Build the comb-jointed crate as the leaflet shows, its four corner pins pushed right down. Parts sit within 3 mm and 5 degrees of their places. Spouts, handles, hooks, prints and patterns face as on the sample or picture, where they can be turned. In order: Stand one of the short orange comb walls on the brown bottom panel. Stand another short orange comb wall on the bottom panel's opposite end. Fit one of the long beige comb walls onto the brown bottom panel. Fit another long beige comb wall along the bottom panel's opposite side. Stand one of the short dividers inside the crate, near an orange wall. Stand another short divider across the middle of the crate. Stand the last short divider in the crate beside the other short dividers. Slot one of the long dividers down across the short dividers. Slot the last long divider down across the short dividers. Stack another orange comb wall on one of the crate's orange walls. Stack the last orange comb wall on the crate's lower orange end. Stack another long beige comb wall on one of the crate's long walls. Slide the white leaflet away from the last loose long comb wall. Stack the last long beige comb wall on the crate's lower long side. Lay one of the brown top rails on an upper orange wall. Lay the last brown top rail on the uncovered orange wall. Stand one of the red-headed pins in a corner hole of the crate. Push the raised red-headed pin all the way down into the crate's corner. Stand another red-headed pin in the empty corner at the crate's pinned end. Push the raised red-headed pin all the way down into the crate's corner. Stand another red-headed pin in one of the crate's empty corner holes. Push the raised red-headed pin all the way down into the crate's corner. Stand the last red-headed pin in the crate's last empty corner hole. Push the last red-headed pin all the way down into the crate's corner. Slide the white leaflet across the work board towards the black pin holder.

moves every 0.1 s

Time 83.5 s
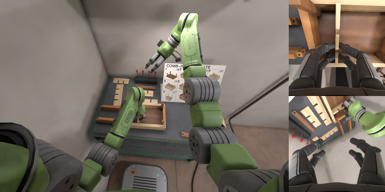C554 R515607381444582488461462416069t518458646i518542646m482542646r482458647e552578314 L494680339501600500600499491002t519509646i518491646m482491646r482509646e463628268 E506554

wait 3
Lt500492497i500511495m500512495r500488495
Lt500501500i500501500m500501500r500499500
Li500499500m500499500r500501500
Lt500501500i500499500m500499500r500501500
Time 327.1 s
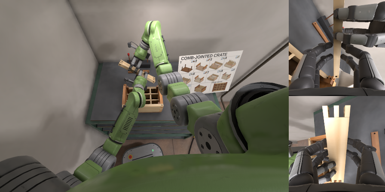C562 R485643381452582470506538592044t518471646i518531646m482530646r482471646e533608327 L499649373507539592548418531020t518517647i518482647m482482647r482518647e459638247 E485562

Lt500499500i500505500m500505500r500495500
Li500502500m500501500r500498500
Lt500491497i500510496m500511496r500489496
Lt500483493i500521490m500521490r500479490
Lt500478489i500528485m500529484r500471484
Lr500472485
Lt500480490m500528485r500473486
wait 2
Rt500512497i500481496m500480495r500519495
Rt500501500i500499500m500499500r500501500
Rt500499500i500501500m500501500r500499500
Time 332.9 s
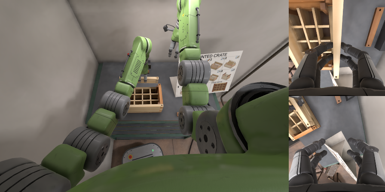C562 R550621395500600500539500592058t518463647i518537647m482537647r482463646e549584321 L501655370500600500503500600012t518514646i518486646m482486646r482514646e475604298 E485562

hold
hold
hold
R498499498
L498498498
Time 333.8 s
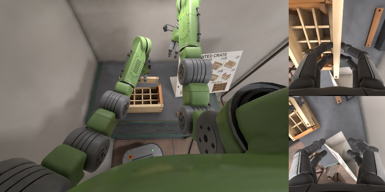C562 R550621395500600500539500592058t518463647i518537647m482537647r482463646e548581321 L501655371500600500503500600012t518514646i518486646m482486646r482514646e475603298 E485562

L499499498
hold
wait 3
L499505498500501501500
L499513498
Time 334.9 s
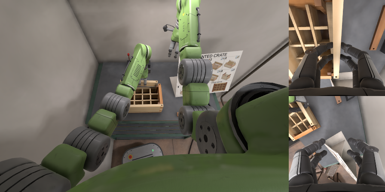C562 R550621395500600500539500592058t518463647i518537647m482537647r482463646e548582321 L501666370499600499504501600012t518514646i518486646m482486646r482514646e475606297 E485562

L499510498
L499507498
L501503498
L503500498
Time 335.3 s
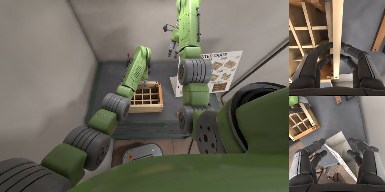C562 R550621395500600500539500592058t518463647i518537647m482537647r482463646e548582321 L502668370499600500504500600012t518514646i518486646m482486646r482514646e475607297 E485562

L506500498
L510500498
L512500498
L511500497500500499500
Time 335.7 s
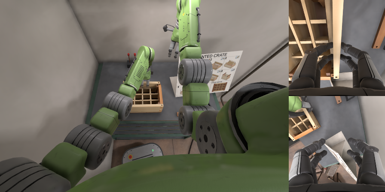C562 R550621395500600500539500592058t518463647i518537647m482537647r482463646e549582321 L506668370499600500504500600012t518514646i518486646m482486646r482514646e477606298 E485562

L507500496
L502500496
L499500494500499500500
L499500492500498500500
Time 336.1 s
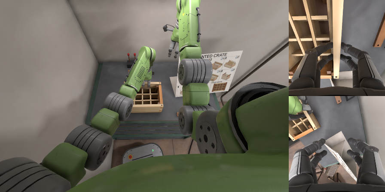C562 R550621395500600500539500592058t518463647i518537647m482537647r482463646e548582321 L507668369500600500503500600012t518514646i518486646m482486646r482514646e478606297 E485562

L499500491500497500500
L499499490500497500500
L499498492500497499500
L498497495500498498500
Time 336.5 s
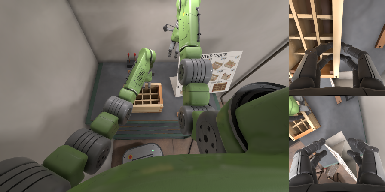C562 R550621395500600500539500592058t518463647i518537647m482537647r482463646e548582321 L507668366500600500499500600012t518514646i518486646m482486646r482514646e477609295 E485562

hold
L497498498
hold
L498499498500500501500
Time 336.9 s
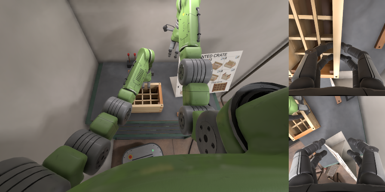C562 R550621395500600500539500592058t518463647i518537647m482537647r482463646e548582321 L507668366501600500499500600012t518514646i518486646m482486646r482514646e476609294 E485562

L499500498
L500500498500500501500
L500500498500500501500i500528485m500527486
hold
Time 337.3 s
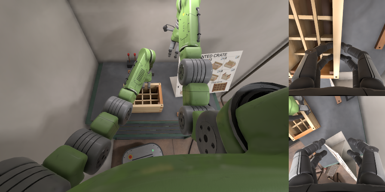C562 R550621395500600500539500592058t518463647i518537647m482537647r482463646e548582321 L507668366499600500499500600012t518514646i518486646m482486646r482514646e477609294 E485562

hold
Lt500490496i500515494m500514494r500486494
Lt500499500i500501500m500501500r500499500
Lt500501500i500499500m500499500r500501500
Lt500501500i500499500m500499500r500501500
Lt500502500i500498500m500498500r500501500
L499499499i500498500m500498500r500502500
Lt500503499i500497499m500497499r500503499
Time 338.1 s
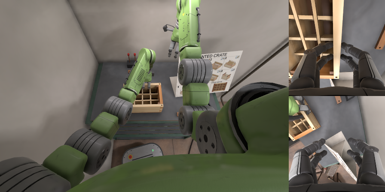C562 R550621395500600500539500592058t518463647i518537647m482537647r482463646e548582321 L507668366499600499499501600018t518517647i518483646m482483646r482517646e477609295 E485562

Li500498500m500498500
Lt500502500i500498500m500498500r500502500
hold
Lr500501501
Lt500501500m500499500
hold
Li500499500
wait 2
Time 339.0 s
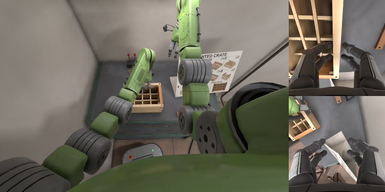C562 R550621395500600500539500592058t518463647i518537647m482537647r482463646e548582321 L507668366499600500499500600025t518521646i518480646m482480646r482520647e477609295 E485562

R502493498 L499494498
R508488498500499500500 L499489498
R521487497500497500500 L499482498
R534491495500495500500 L499479498
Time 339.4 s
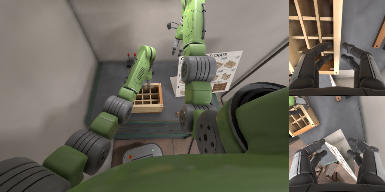C562 R556618395500600500536500593058t518463647i518537647m482537647r482463646e551579321 L507663366500600500499500600025t518521646i518480646m482480646r482520647e477608295 E485562

R545495490500494500500 L499481499
R550499483500493500500 L500486498
R549501474500493500500 L499492498
R544501466500493499500
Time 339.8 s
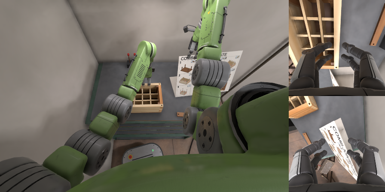C562 R574617389499600500528500596058t518463647i518537647m482537647r482463646e559578316 L507658366499600500499500600025t518521646i518480646m482480646r482520647e477606295 E485562

R537505460500494499500e513513474 Le500498502
R530512457499495499500e509521473 Le500497502
R522525461499496499500e505529474 Le500496502
R517537466499496500500
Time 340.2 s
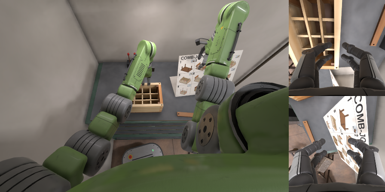C562 R589624371500600501520499598058t518463647i518537647m482537647r482463646e563585304 L506657366499600500499500600025t518521646i518480646m482480646r482520647e477604296 E485562

R513545468499497500500
R512545468499498500500
R512545467499498500500
R511544466500497500500
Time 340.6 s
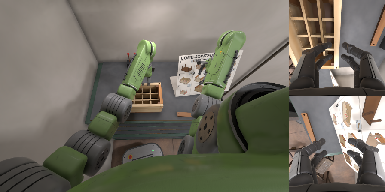C562 R594644358500600500516500599058t518463647i518537647m482537647r482463646e562600292 L506657366499600499499501600025t518521646i518480646m482480646r482520647e477604295 E485562

R511543466500497499500
R510543465500498499500
R510543465500498500500
R510542465499497500500e492518475
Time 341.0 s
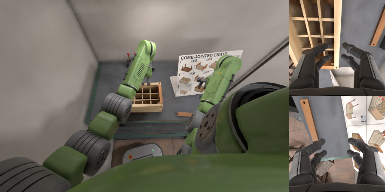C562 R598660345500600501513499599058t518463647i518537647m482537647r482463646e559613280 L506657367499600500499500600025t518521646i518480646m482480646r482520647e477604296 E485562

R509538468
R507532473500498499500
R505524479
R503514486500499500500
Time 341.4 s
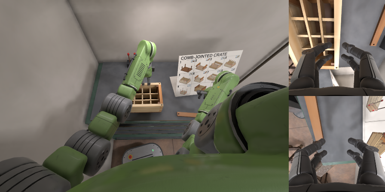C562 R602675334500600500509500600058t518463647i518537647m482537647r482463646e556619272 L506658367499600499499500600025t518521646i518480646m482480646r482520647e477604296 E485562

R501506493
R500501497
hold
hold
B498504500
